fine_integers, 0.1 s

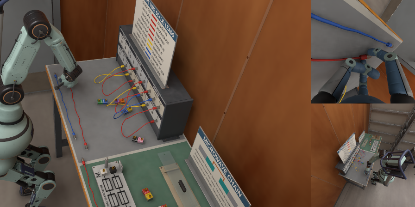R 275 181 10, -1 57 -82, 0 82 57, 31, tips 0 28 102, 19 10 146, -18 11 147. Base. Camera -18 -1400 1418, 36 64 -68, 92 -36 16
27530,18075,1015,114,-29849,-9379,3087,0,2803,10216,1860,1012,14644,-1822,1064,14662,0,0,0

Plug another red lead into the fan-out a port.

27763,17873,1015,1532,-29541,-9274,3026,0,2793,10222,1838,1014,14648,-1760,1039,14600,-5,-1,1
